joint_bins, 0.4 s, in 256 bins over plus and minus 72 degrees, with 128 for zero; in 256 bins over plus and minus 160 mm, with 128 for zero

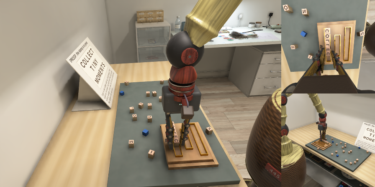R joints 20 7 37 104 1 32 91, 477 -156 70, 0 0 -100, -93 36 0, 23. Torso joints 172. Camera 703 157 472, -30 -80 -53, -93 38 -5

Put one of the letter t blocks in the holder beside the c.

130 125 126 128 128 133 120 62 128
